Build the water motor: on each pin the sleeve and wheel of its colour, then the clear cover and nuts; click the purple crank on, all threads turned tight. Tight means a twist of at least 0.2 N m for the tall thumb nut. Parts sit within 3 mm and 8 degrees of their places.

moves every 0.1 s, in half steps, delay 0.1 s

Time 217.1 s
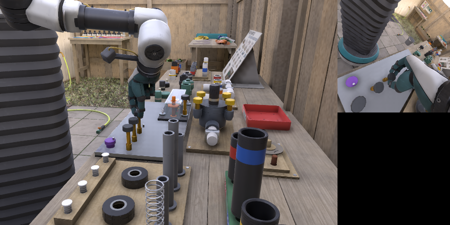C519 R481562428500600501464500593019t515529624i524563626m506563625r491540561l479540555e418492417

R496478501l500500498
R497482503t501512497r499501498l500501498
Ri499493498r499501498
Rl500501499
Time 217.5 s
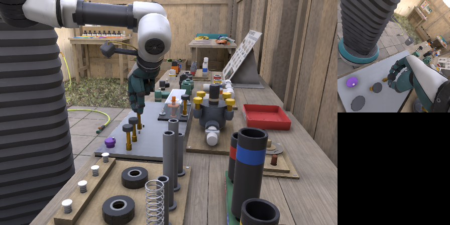C519 R481559427500600500464500593019t515529624i524563626m506563625r490540558l479540553e417490414

Rt502513497r500501499l500501499
Rm500494498
R500496506i498492498r500502499
R510490522500494500500t501514496
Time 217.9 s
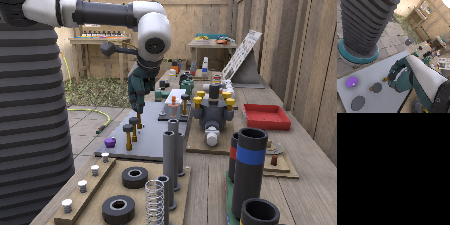C519 R481558428500600501464500593018t515530624i524563626m506563625r490541557l478541551e417490414

R521484546498488501500
R534476577498482501500i499492497
R544472599498478501500
R547472608500476500500
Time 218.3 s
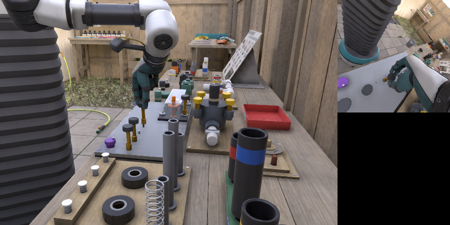C519 R485556435500600500458500591018t515529624i524563626m506563625r490543556l478541551e421494421

R545474607499478498500
R537482593499484498500
R527490577497490499500
R516504552
